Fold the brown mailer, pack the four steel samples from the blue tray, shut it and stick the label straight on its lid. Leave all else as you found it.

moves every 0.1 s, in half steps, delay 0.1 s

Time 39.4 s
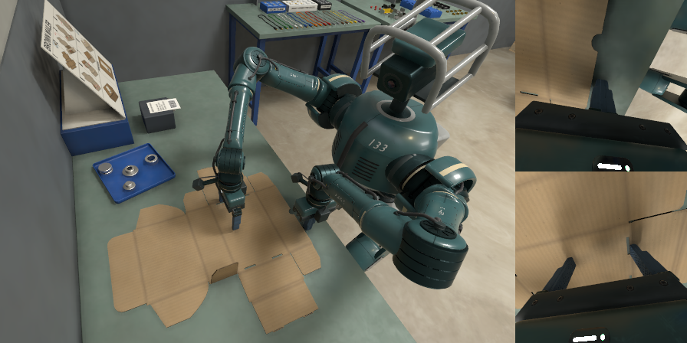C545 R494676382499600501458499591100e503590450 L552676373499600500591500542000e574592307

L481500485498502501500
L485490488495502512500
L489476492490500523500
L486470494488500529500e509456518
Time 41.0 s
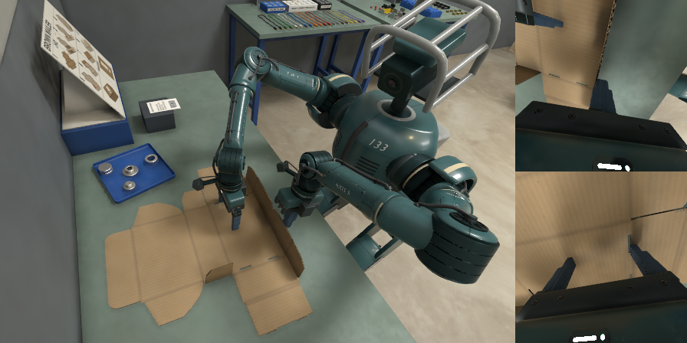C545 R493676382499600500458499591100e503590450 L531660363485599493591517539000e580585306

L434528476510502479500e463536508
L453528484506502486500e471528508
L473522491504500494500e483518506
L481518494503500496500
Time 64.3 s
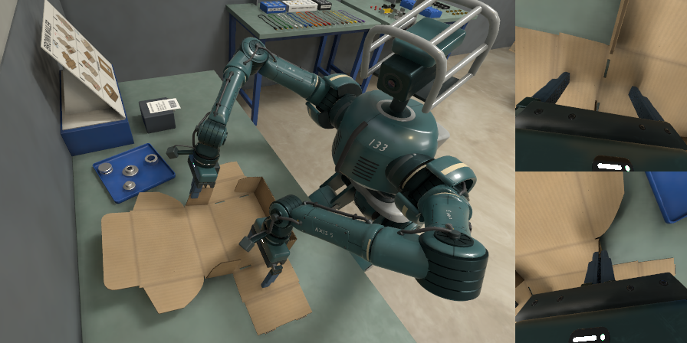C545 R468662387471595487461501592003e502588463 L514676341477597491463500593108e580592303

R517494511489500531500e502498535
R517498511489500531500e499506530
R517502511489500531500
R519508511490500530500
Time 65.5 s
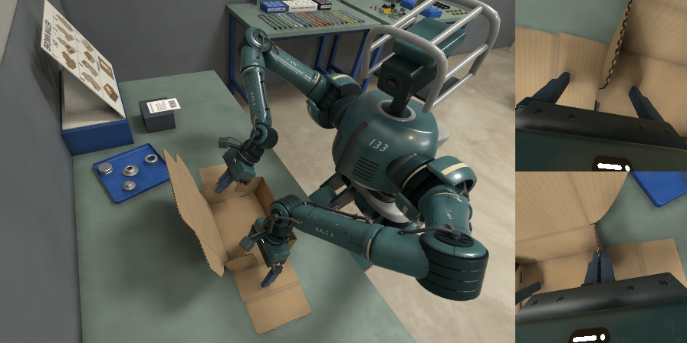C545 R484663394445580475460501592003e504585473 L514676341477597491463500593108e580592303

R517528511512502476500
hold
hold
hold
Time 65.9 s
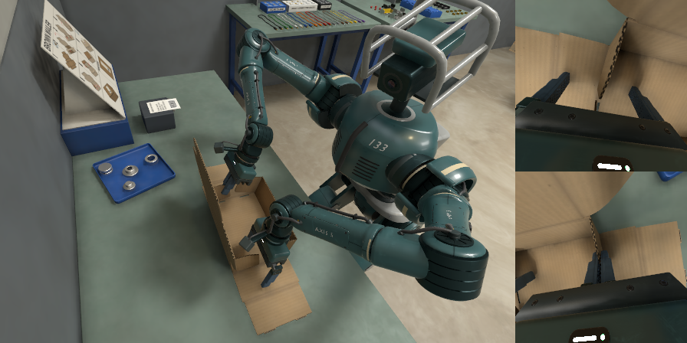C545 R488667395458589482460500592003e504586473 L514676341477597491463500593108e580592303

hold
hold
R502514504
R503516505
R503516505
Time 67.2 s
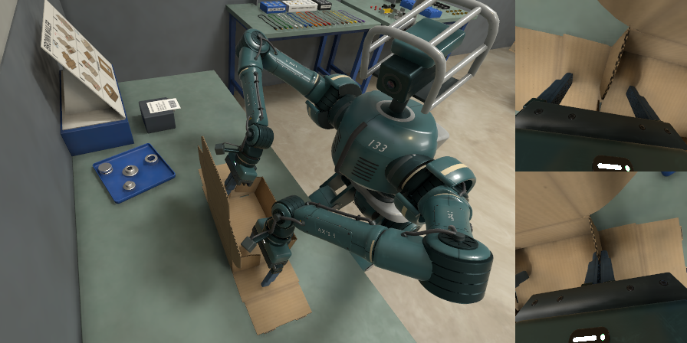C545 R489668396459589482460500592002e503586473 L515675340473596489463500593094e582591302

L509490504489502531460
R497510504501502497500 L504498503494500519460
L497506499496500506460
L489510497500500500460
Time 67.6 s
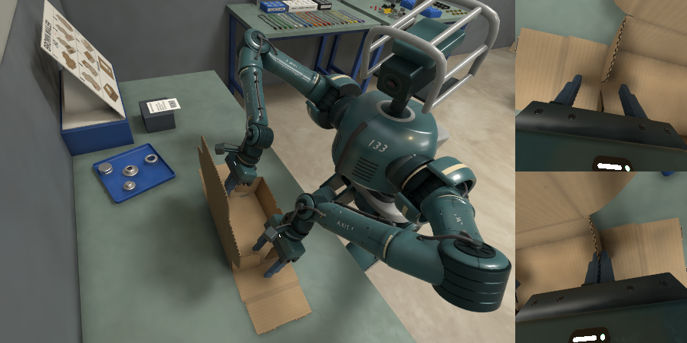C545 R489668396459589482460500592002e503586473 L517672341454587482463500593066e586591299

L487512496499500498460
L486514494499500498467
L487516496500500500500
L492516497
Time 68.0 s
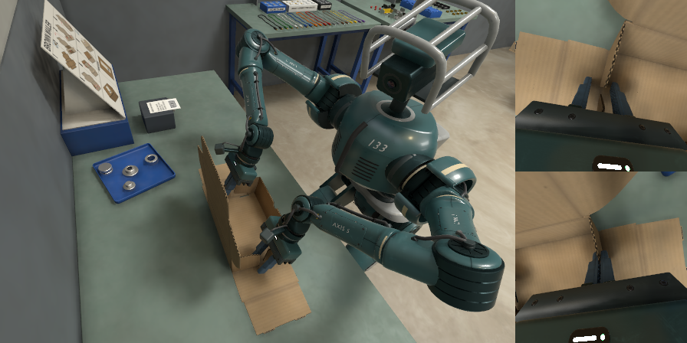C545 R489668396459589482460500592002e503586473 L514674340455587482463500593026e584593300

L497516499500500500478
hold
hold
hold
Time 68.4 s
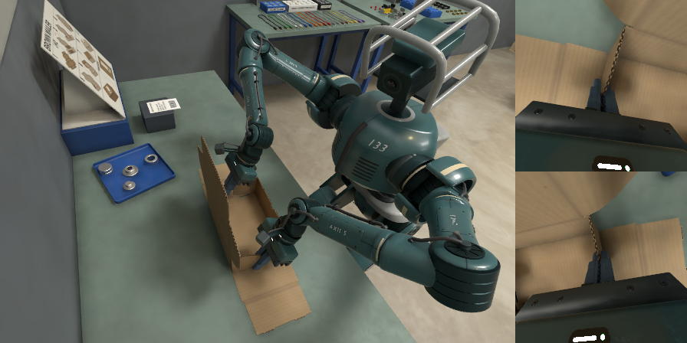C545 R489668396459589482460500592002e503586473 L512674340455587483463499593003e583593300

hold
hold
R497510504501502497516 L504514495
L504522495
L504528495
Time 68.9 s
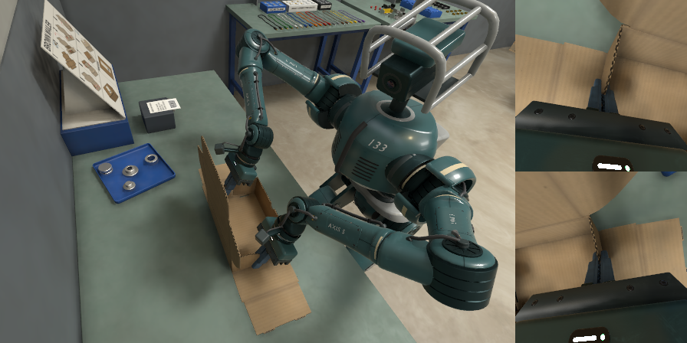C545 R489668396459589482460500592003e503586473 L512674340455587482463500593002e583593300

hold
R499496498
R499468498504502494500e510480506
R501438502506502486500e516470514
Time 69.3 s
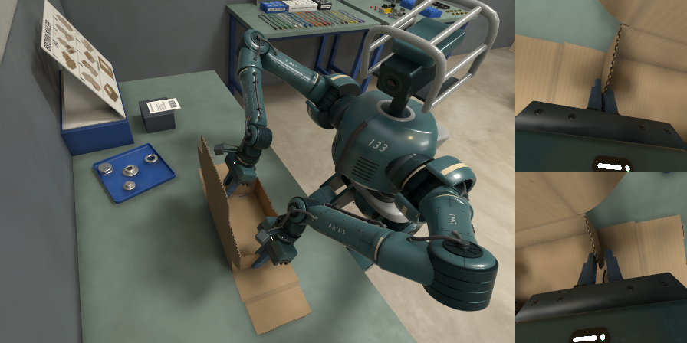C545 R489669396460590483461500592018e503587473 L512674340455587483463499593002e583593300

R505432506509500478500 L505530493
R507444514511500474482
R498466539508502480500
R482486565504502491500
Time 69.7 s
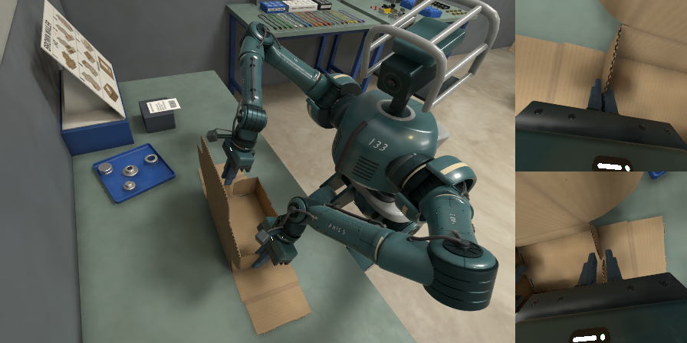C545 R490655399474596489462500592013e506582477 L512674340455587483463499593002e583593300

R473502579504500494500
R470512581504500494500e515522573
R470522576506500490500e513524561
R470528569508500485500e506528546
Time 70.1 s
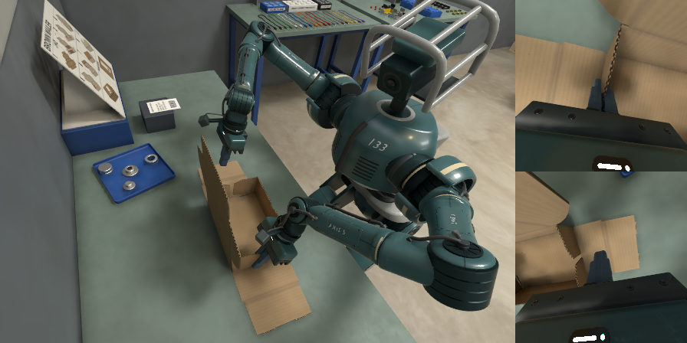C545 R485654415480598491462501593000e508586492 L512674340455587483463499593002e583593300

R471530567509500482500e503528537
R470532565509500482500e500536531
R473538561509500482500e497546529
R476546553508500485500
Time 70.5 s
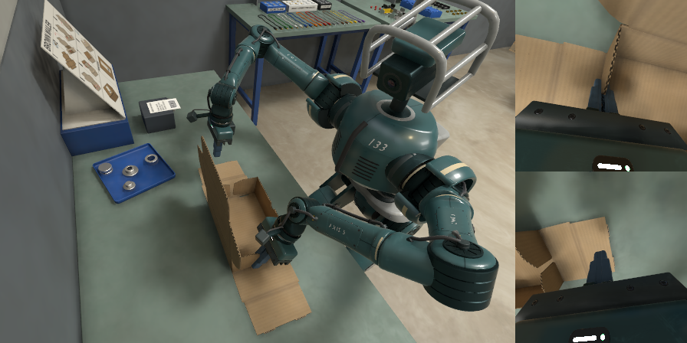C545 R479661431493600497462500592000e509593502 L512674340455587483463499593002e583593300

R483560533504500491500
R491568514
R496552502
R499528498
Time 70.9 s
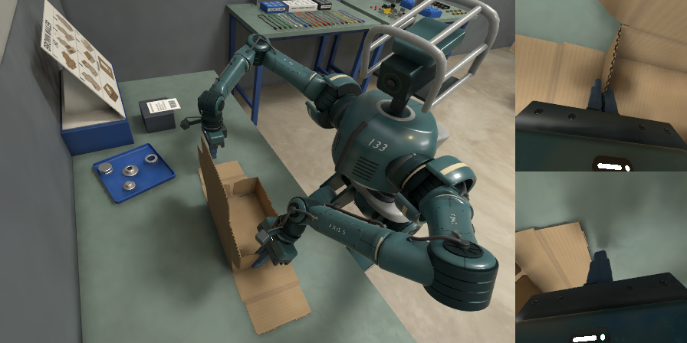C545 R476673439501600500462500592000e508601504 L512674340455587483463499593002e583593300

R499516498e496516502
R499514498e497518504
hold
hold
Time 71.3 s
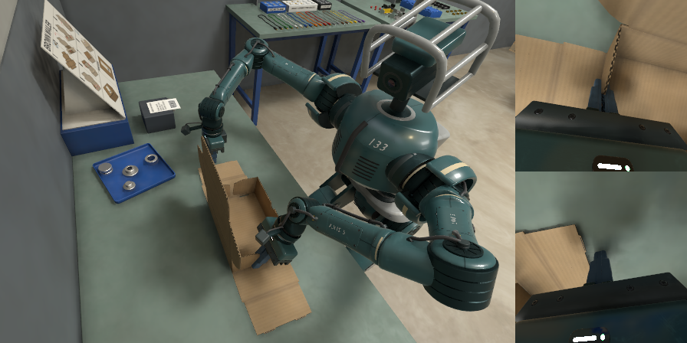C545 R476677439500600500462500592000e507604505 L512674340455587483463499593002e583593300

hold
R499508498 L503530496
R501506497 L502530499
R505506484
R511506469
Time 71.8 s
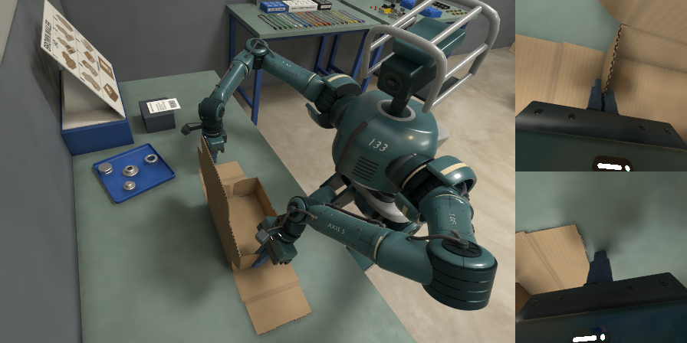C545 R476677438500600500462500592000e507604504 L512674341455587482463500593002e583593300

R510506475
R503506489
hold
hold
R502502495
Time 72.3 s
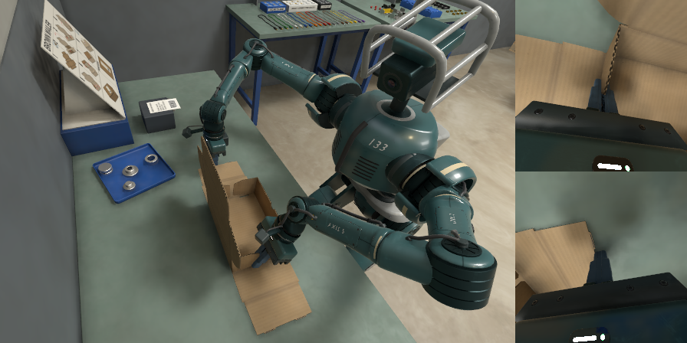C545 R477677435500600501462499592000e506604502 L512674341455587482463500593002e583593300

R501498493
R503488492
R502478490
R504470487
R505464484
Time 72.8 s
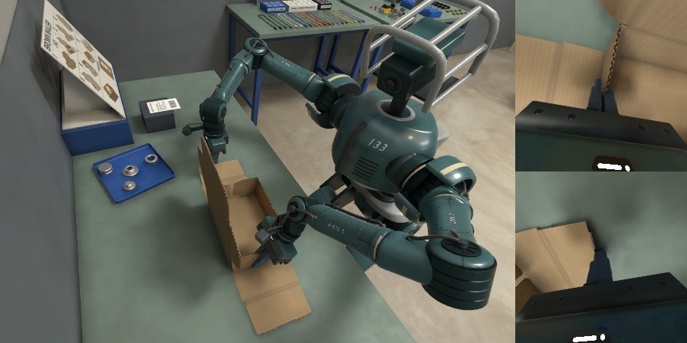C545 R478674435500600501462499592000e506603502 L512674341455587482463500593002e583593300

R507462478
R508466476
R510472475
R506482481
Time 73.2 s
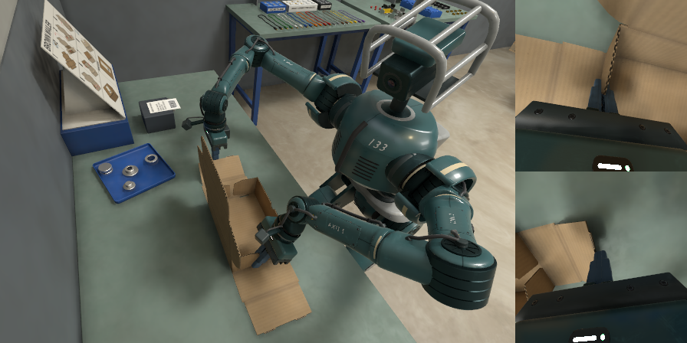C545 R479666432500600501462499592000e506600501 L512674341455587482463500593002e583593300

R496508509e505500511
R483534536e511512526
R483556533
R490564516
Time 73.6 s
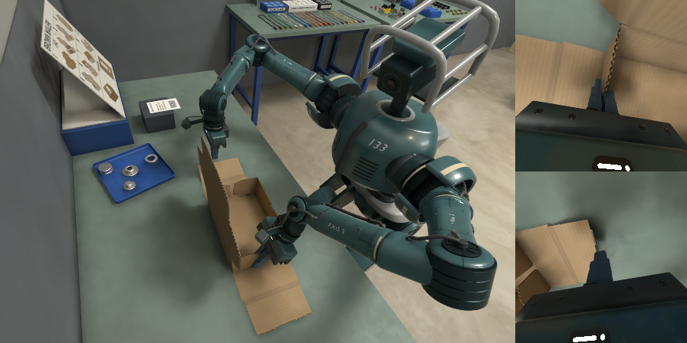C545 R477669436500600500462500592000e507601502 L512674341455587482463500593002e583593300

R497542504
hold
R499502498
hold
R498502501
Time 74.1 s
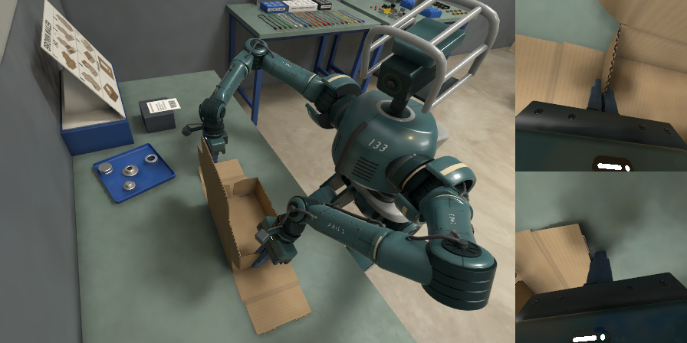C545 R477676437500600500462500592000e507604504 L512674341455587482463500593002e583593300

R496500506
R495500512500502500500
R496506509
R496514502
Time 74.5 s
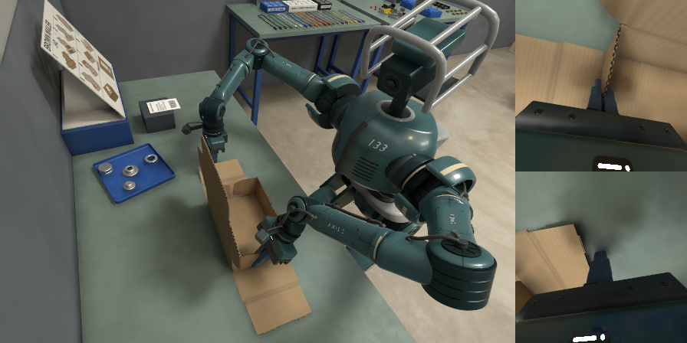C545 R476676439500600500462500593000e507605505 L512674341455587482463500593002e583593300

hold
hold
R497508499
R498506496
R503506485
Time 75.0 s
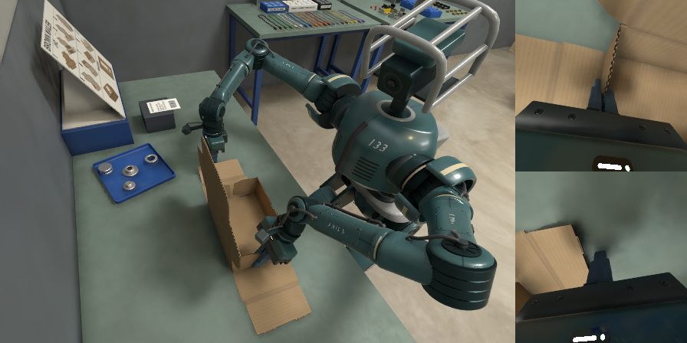C545 R476677439500600500462500593000e507605505 L512674341455587482463500593002e583593300

R510506470
R510506475
R503506487
hold
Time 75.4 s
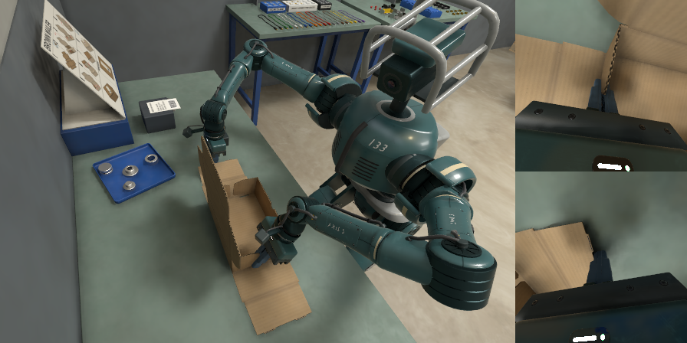C545 R478677436500600500462500593000e506604503 L512674341455587482463500593002e583593300

hold
R501502493
R501498493
R501488493
R501478493
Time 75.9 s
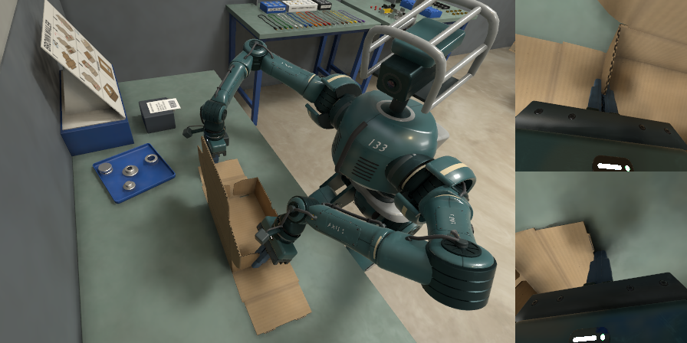C545 R478676435500600500462500593000e506604502 L512674341455587482463500593002e583593300

R502470490e502482495
R504466487
R504466482
R506468481
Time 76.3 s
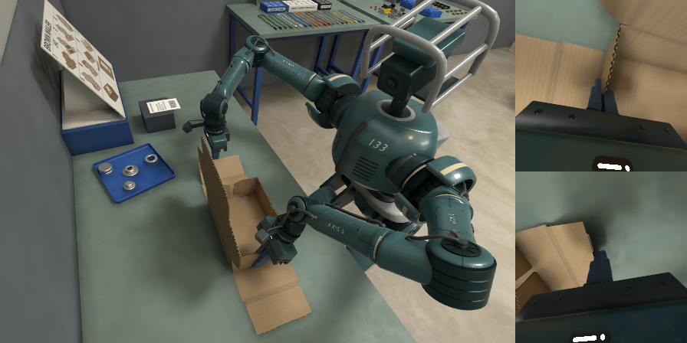C545 R479670433500600500462500593000e506601502 L512674341455587482463500593002e583593300

R505472479
R505480484
R493506513
R481534541
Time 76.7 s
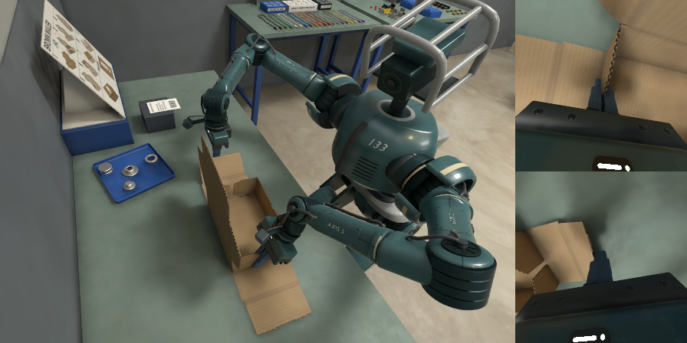C545 R480664431500600500462500593000e506599500 L512674341455587482463500593002e583593300

R483556536
R490562516e498518505
R496542505
hold
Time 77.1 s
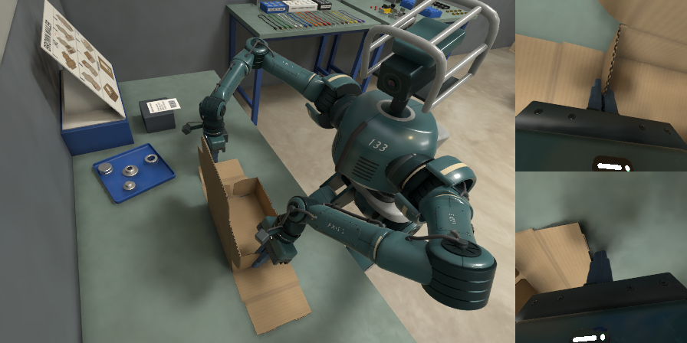C545 R477676437500600500462500593000e507604504 L512674341455587482463500593002e583593300

R499502498
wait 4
R498500496
hold
hold
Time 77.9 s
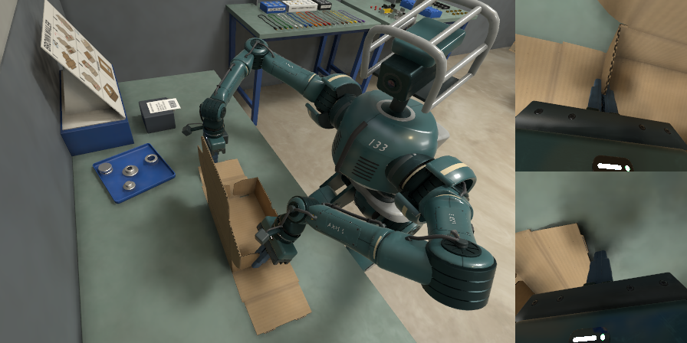C545 R477676437500600500462500593000e507604504 L512674341455587482463500593002e583593300

hold
R502502490
R505500484499500498500
R504492487486500494500
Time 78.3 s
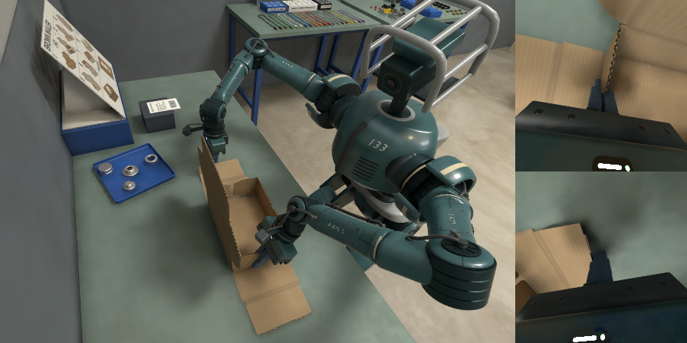C545 R478676436500600500462500593000e507604503 L512674341455587482463500593002e583593300

R503482492472500490500
R501476493468500485500
R502480490468498485500
R504494482466500486500
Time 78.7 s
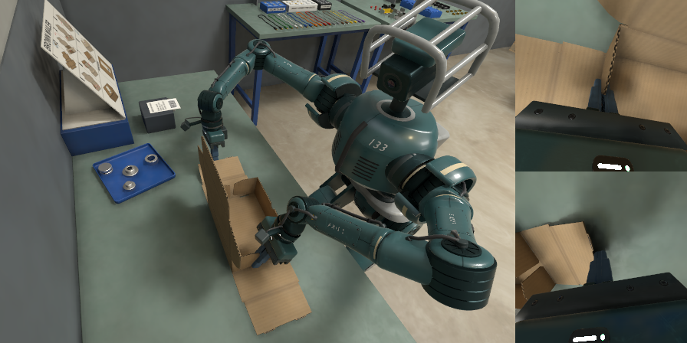C545 R478672434509597480463522590000e509607509 L512674341455587482463500593002e583593300

R509508473466500486500
R512518467466500486500
R517524455466500486500
R516520453466500486500
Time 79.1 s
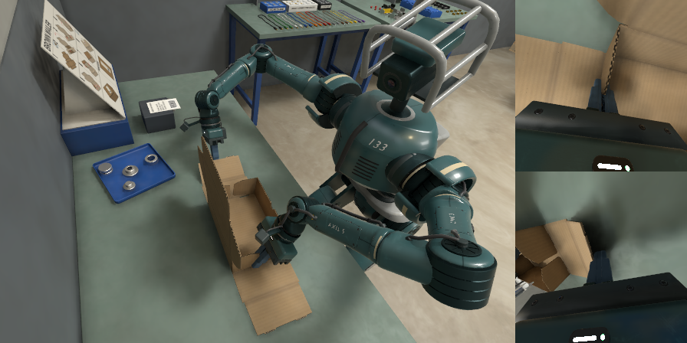C545 R480673429518587455467549581000e512612514 L512674341455587482463500593002e583593300

R519508450466498486500e496518497 L502528499
R517494451474500489500
R515474459480502492500
R516456460481506498500
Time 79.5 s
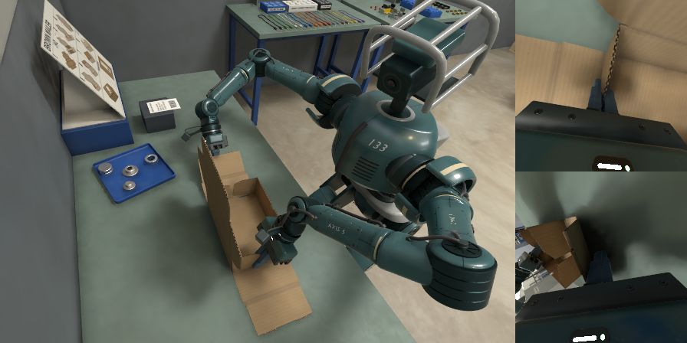C545 R484673419526573437473568568000e512617514 L512674340455587482463500593002e583593300

R515446459484510504514
R513452464487510505500
R511466469491508505525
R510474475496506505500
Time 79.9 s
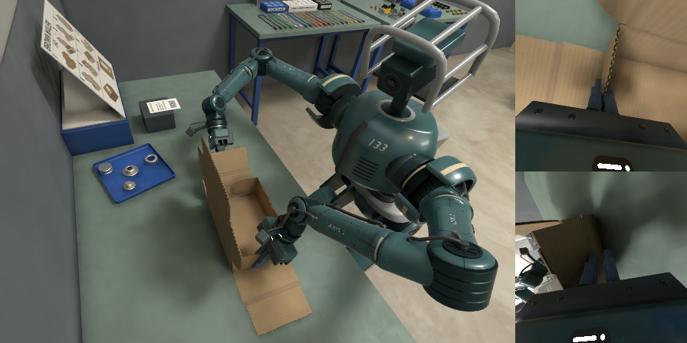C545 R488662411519566427475575561021e513616516 L512674340455587483463499593002e583594300

R508474476498506505521
R508480476498506505500
R508486476501506506519e496482493
R508494476504506507500e494476488
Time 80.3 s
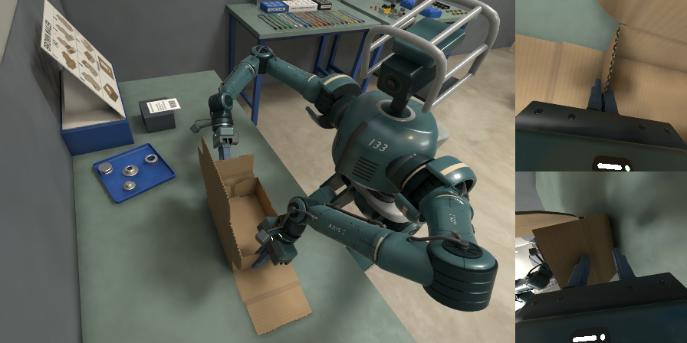C545 R490657406513566426475575561046e513614515 L512674340455587482463499593002e583593300

R509500473506506508511
R510508475510508511500
R509512473512510514493
R510514463515508517500
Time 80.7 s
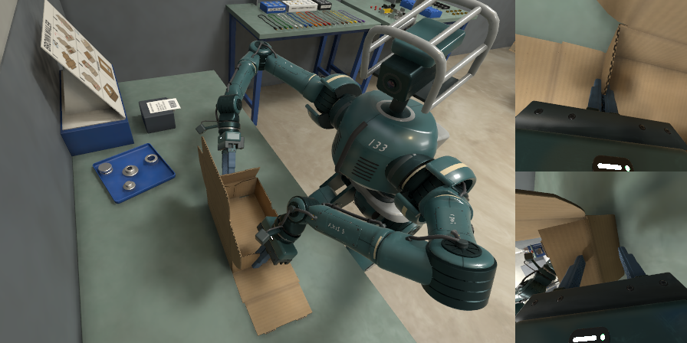C545 R492657401503570429473569567062e511609512 L512674341455587482463500593002e583593300

R510514454521506519500
R508520462523506519500
R504526478524508521500
R503526489524508521500
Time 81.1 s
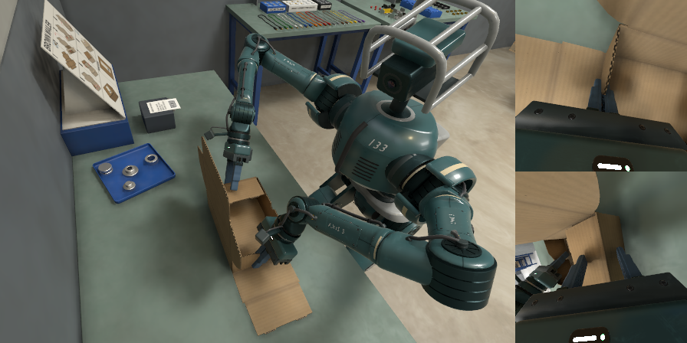C545 R494660393488580441468553578055e506599500 L512674340455587482463500593002e583593300

R501528493524506521496
R500528496524504521500
R497528499525504519496e493470438
R497528499525504519500
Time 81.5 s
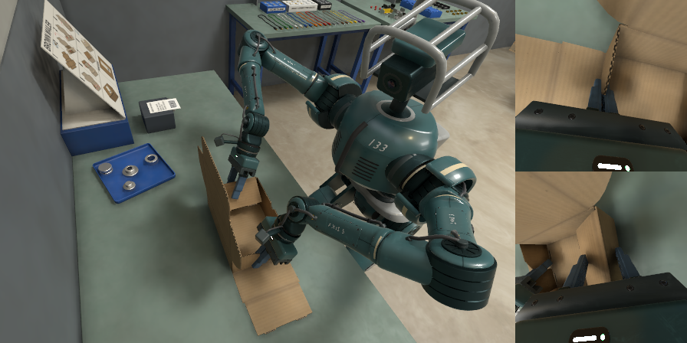C545 R494665392471585457464532588048e504592487 L512674340455587482463500593002e583593300

R497530499527502518490
R496528502528502515494
R499528498526500511500
R498520501518500504500
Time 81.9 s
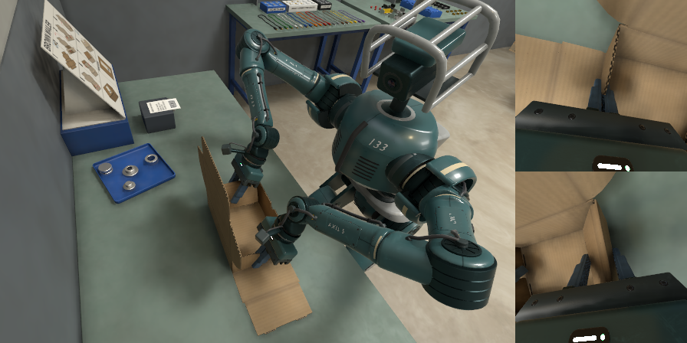C545 R494670393459588475463509592042e503587473 L512674340455587482463500593002e583593300

R498508501
hold
hold
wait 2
R495506503505500502488
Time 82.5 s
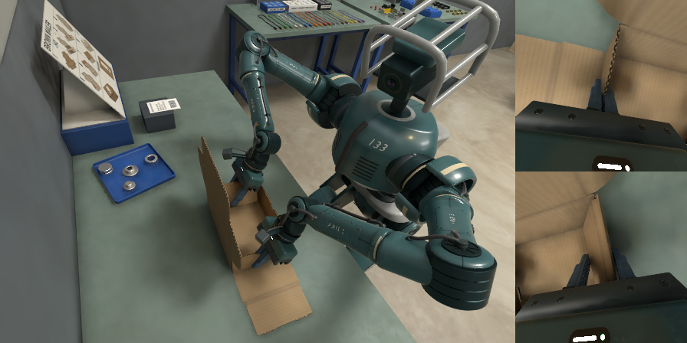C545 R494671393458588479462504593042e503586469 L512674340455587482463500593002e583593300

R491510505508498503476
R492506506
R494504505501500502490
R493506508503500501490
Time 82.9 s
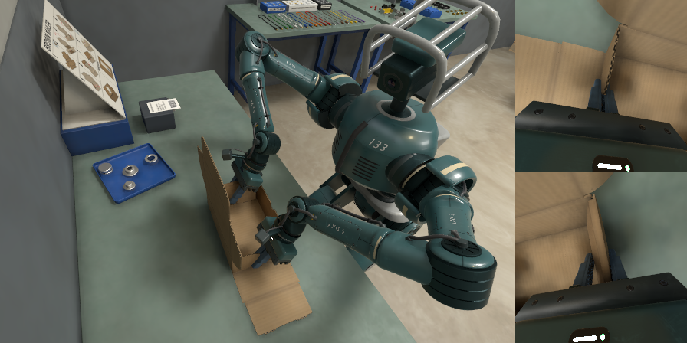C545 R493672394457588481462501593025e503586468 L512674340455587482463500593002e583593300

R492508511504500500490
R491508514508500503490
R491510514511500503491
R490510512511500503492
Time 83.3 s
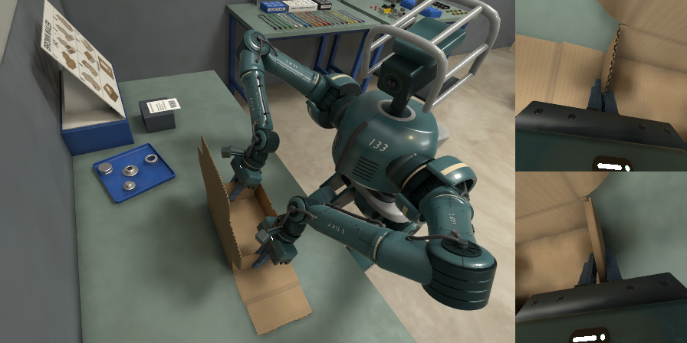C545 R493671396457588481462501592015e503586470 L512674340455587482462500593002e582593300

R493510508508500503495
R494510505505500502495
hold
hold
R494508505510500511510e506488472
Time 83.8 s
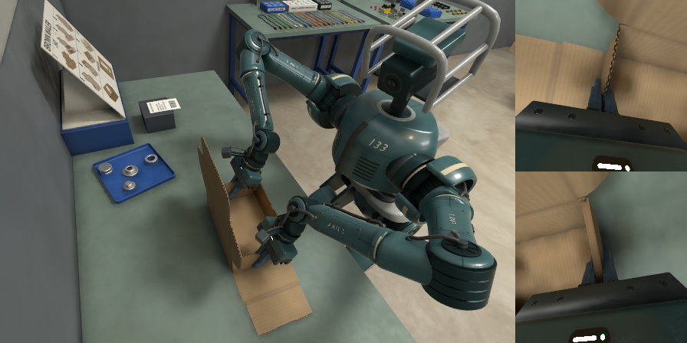C545 R492671396456588483462498592009e503586469 L512674340455587482462500593002e582593300

R496506505515500517500
R496504500513502516500
R496502497506500508500
R497508499
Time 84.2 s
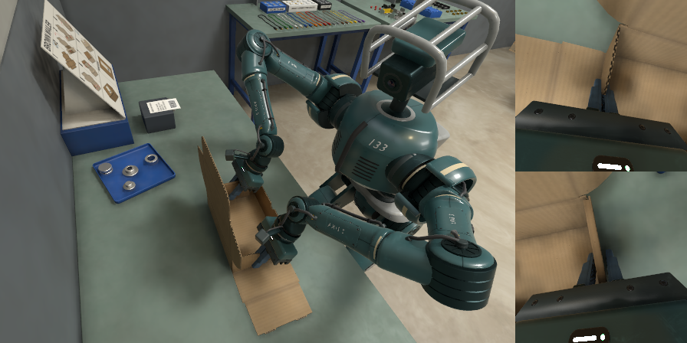C545 R492672397449585489462489592019e504584464 L512674341455587482463500593002e583593300

R498516501
R500520500
R500524500
R498530501
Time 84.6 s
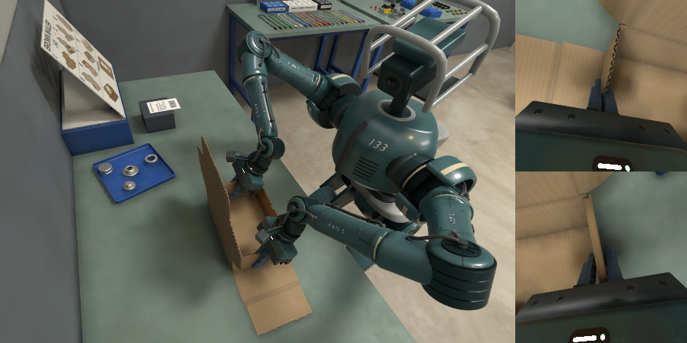C545 R492673397448585490462488592019e504584463 L512674341455587482463500593002e582593300

R498534501e488528495
hold
hold
R496532500
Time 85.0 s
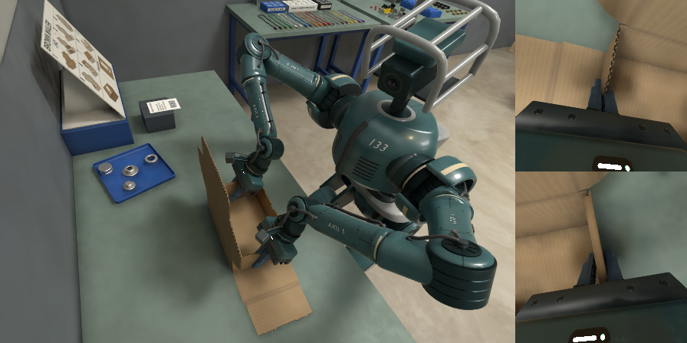C545 R492674397451586490462489592019e503586464 L512674341455587482463500593002e582594300

hold
hold
R496514497491502496519
R497498495482502487500
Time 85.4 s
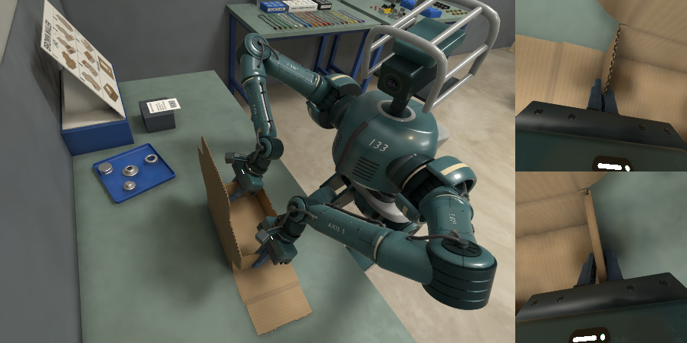C545 R493674397452587489461490592019e503586464 L512674341455587482463500593002e582594300

R493492495484502495500
hold
hold
hold
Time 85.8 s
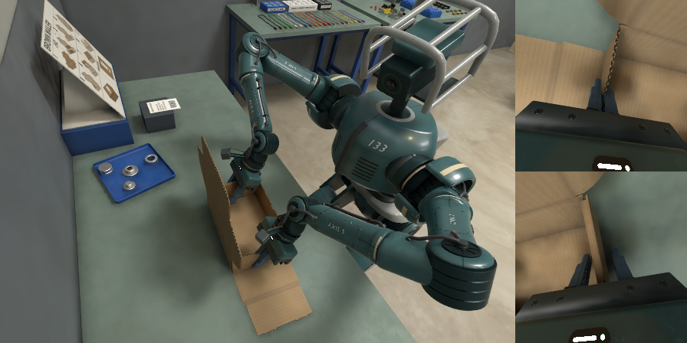C545 R492673396457588482462500593038e503588470 L512674341455587482463500593002e583594300

R496514500500500500462
R496526500 L502526499498500501528
R496522500 L502518499
L502508499
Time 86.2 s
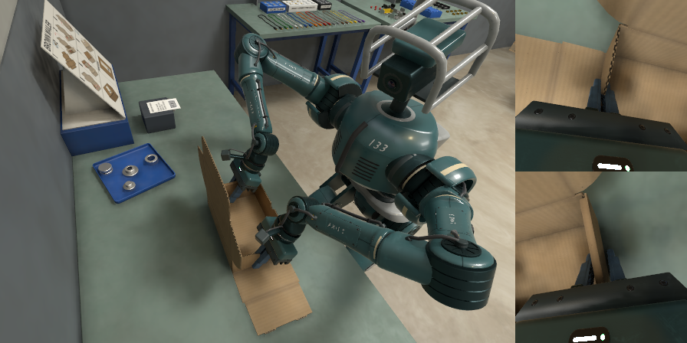C545 R492674396457589482462500592014e502589470 L512675341456588482463500593013e582594300

L502504499
R496518500 L499498498
L504464500e516476501
L508424503e532456501
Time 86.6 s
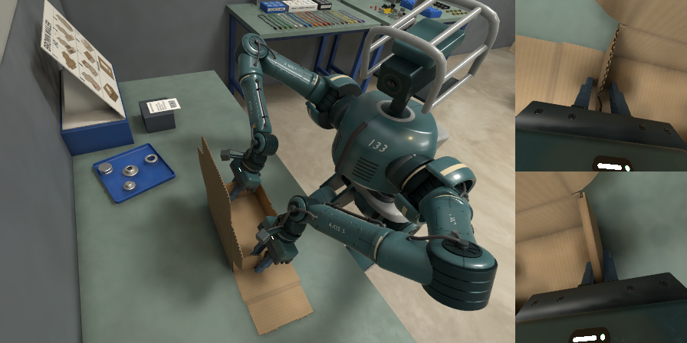C545 R492674396457589483462500593009e502589470 L513671341455587482463500593030e584591300

L511408503e539454502
L511414499500500500470e542462499
L516438474e553484484
L522468442e565506469
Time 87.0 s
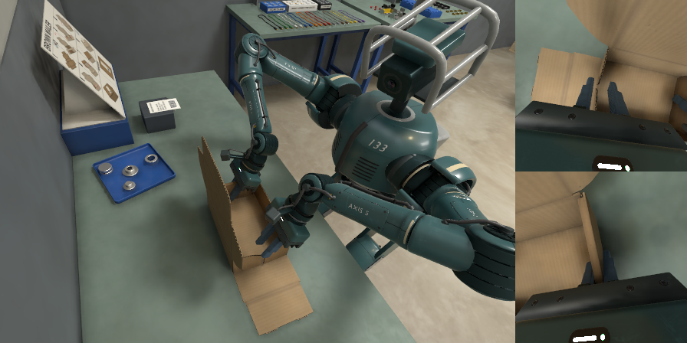C545 R492674396457589483462500593009e502589470 L516654340454587481463500593022e591584301

L525496422e570524462
L524512416503502496500e569532464
L522522426506502486500
L520524438510500475500
